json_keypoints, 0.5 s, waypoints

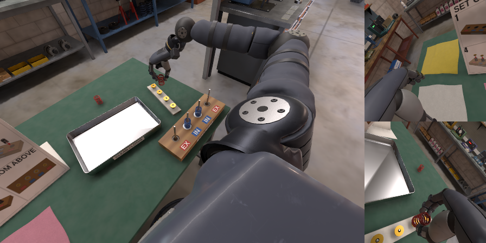R 511 -403 152, 1 0 -100, 86 52 0, 21, tips 16 28 124, 24 65 125, 6 64 125, -10 43 56, -22 42 51. L 370 560 241, 0 0 -100, -82 -57 0, 96, tips 15 12 123, 21 -106 124, 4 -106 125, -13 -107 122, -28 -104 102. Base. Head -50 55. Camera 97 -55 574, 37 -44 -82, -77 -64 0
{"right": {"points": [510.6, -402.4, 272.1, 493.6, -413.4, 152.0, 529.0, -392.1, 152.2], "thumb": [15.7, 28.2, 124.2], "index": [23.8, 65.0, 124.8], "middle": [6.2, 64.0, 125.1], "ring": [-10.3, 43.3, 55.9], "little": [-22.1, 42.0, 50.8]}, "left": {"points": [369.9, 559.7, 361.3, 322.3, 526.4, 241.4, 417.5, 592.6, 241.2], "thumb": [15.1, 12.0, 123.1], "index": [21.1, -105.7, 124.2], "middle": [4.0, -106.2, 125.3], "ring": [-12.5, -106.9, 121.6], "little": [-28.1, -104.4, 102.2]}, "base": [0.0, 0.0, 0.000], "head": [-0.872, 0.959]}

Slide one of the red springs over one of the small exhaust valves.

{"right": {"points": [327.0, -492.6, 296.3, 320.2, -503.8, 176.3, 339.9, -486.4, 176.4], "thumb": [15.7, 36.5, 122.2], "index": [23.3, 61.3, 123.8], "middle": [6.1, 59.2, 123.4], "ring": [-10.6, 42.8, 56.5], "little": [-21.7, 42.0, 51.2]}, "left": {"points": [369.9, 560.0, 361.2, 322.2, 526.8, 241.2, 417.5, 592.9, 241.1]}, "base": [0.0, -0.1, 0.000]}
